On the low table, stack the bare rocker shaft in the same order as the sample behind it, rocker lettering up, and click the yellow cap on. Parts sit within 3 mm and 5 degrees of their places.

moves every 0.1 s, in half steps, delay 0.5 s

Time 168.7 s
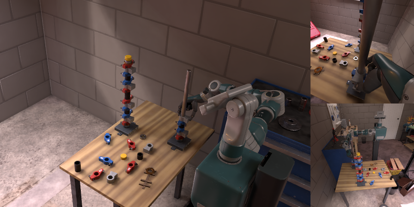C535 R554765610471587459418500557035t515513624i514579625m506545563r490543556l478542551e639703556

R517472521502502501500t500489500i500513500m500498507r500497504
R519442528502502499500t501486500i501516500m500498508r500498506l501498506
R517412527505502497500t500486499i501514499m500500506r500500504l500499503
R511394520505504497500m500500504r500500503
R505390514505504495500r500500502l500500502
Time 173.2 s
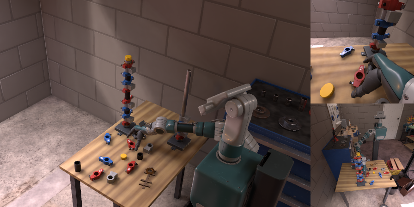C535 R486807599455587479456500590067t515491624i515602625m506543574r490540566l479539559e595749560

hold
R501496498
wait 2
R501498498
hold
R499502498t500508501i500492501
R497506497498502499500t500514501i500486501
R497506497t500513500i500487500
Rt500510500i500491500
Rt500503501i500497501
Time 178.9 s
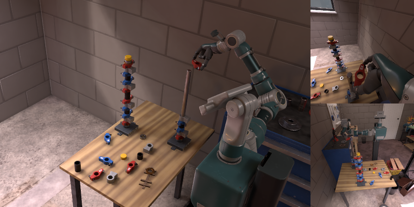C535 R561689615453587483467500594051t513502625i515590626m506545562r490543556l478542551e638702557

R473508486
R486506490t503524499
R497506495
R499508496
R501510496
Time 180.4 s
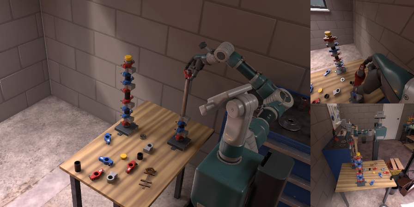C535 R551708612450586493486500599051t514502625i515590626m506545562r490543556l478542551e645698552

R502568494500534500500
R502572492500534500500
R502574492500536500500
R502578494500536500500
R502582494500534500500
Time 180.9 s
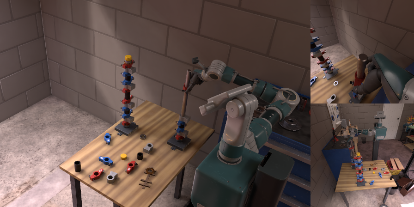C535 R552726612450586509518500598051t515502625i515590626m506545562r490543556l478542551e648696549

R502582494500530500500
R502578494500526500500
R502560494500518500500
R501540496498512499500
R501522496
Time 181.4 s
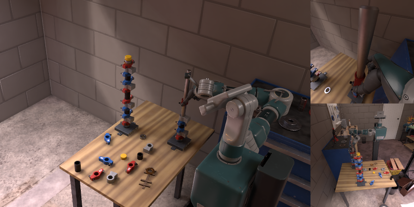C535 R552748611456586524548500588051t515502625i515590626m506545562r490543556l478542551e642700554

R501514496
hold
hold
R501502498t499524499
hold
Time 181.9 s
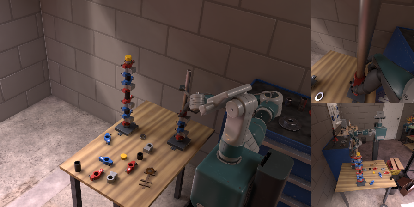C535 R553760611459587529558501581051t515502625i515590626m506545562r490543556l478542551e637705558

R501502498500500500500t499518500i501482500
R499500498t500506500i500494500
R497500497t500499500i500501500
Ri500501500
R497498497t500499500i500502500
Rt500498500i500502500
R501494496t500495500i500505500m500499502r500499501l500499501
R509488490t500495500i500506500m500499505r500500503l501498504
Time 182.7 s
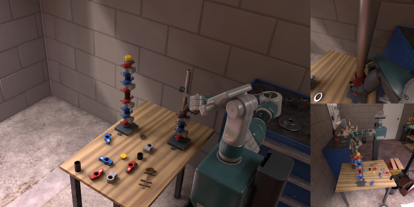C535 R553761611459587529559500581053t515500624i515592626m506545562r490543556l478542551e637706558

R518480480m500499506r500499504l500499503
R521472462502500501500m500500506r500498507l501498505
R513468443m500500506l500500503
R490474431500504500500m500499505r500500503l500500503
R468486427500506500500r500500502l500500502
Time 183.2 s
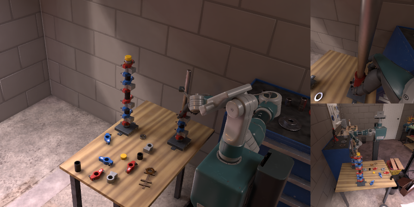C535 R553760610459587529558500581061t515495624i515598626m506544565r490542557l478541552e638705558

R461494436m500500502r500500502
R469494452
R484496473l500500501
R495498488
hold
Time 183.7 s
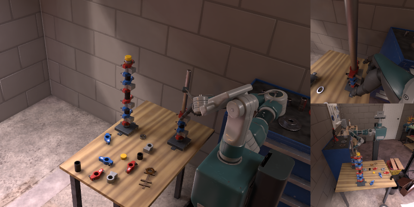C535 R553753596459586531560500580062t515494624i515599626m506543573r490541564l478540558e639704557

Rl501499501
hold
R499498496500502500500
R491502494500498500500t500506500i500495500
R473506491500492500500t500511500i500490500
R450514485500486500500t500511500i500489500
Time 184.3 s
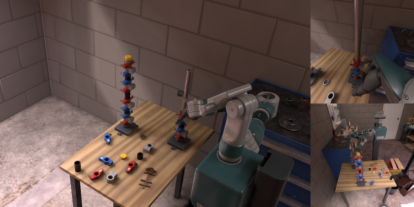C535 R549753590460586531560500580062t515494624i515599626m506544574r490541566l478540559e634708560

R425520478500484500500t500511500i500490500e446544525
R410526472500484500500t500511500i500490500e426552528
R402528472502484501500t500502500i500499500
R401528469502482501500t500509499i500492499m500500498r500500499l500500498
R403528468500482500500t500502500i500497500m500499500r500499500l500500499
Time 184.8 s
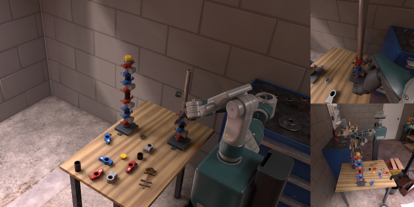C535 R543754588458586528556500583048t515504625i515590626m506544574r490541566l479539560e630712562

R403530468500482500500t500503500i500496500m500500501l500501500
R403530468501480502500t500506499i500493499m500500501e423536500
R403532468501478502500t500501500i500499500l500500501e428530497
R405532468501478502500t500499500i500501500e431528494
R405532468500476500500
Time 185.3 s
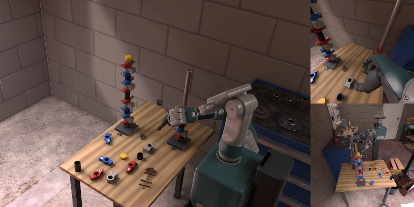C535 R515763580454587521541500591031t515515624i515579626m506543574r490540565l479539559e608727567

R405532466500474500500i500502500
R404532466499474502500
R404530466499476502500
R403524468502476501500e430512481
R401522467502478501500e429508479
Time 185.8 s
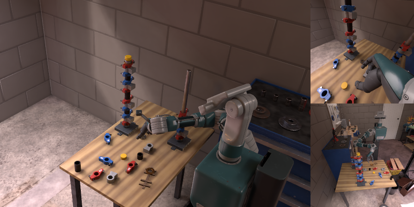C535 R491771573451586512524500597030t515516624i515577625m506544574r490540566l479539560e587736566

R401522467499480502500e426506474
R401524467500480500500
R401522469500480500500
R401524469500480500500
R403528470499480502500
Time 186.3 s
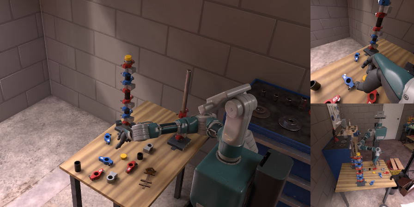C535 R462780563450586500500499600031t515515624i515578625m506544574r490540566l479539560e568741561

R405532468499480502500e426498451
R416540473500480500500e434496451
R435548480502480501500e448502455
R462550488499486502500
R485542496499494502500
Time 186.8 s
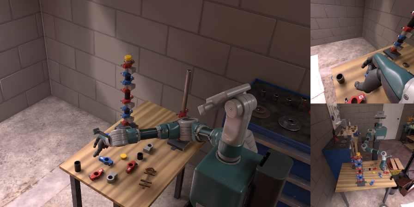C535 R437786555451587491483500598031t515515624i515578625m506544574r490540566l479539560e548742551

R498528499500498500500
R502512499
hold
hold
hold
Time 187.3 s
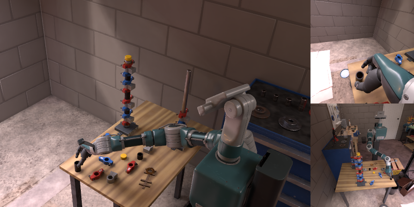C535 R422798550452587484469500595031t515515624i515578625m506544574r490540566l479539560e536743540

R500502500t500506500i500494500
R498506501t500511500i500489500
Rt500512500i500488500
Rt500511500i500488500
Rt500499500i500494500
Rt500503499i500495498
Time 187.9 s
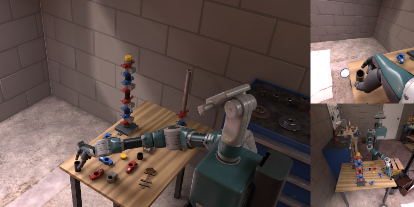C535 R422800551453587484468500595029t515516624i515577625m506544574r490540566l479539560e536744540

Rt501511497i502488496m500500497r500501498l500500498
Rt502520494i503483494r500500497l501500497
Rt502521494i503483494m500500497r500500497
Rt502521494i503481494m500500497r500500497l501501497
Rm500500497r500500497
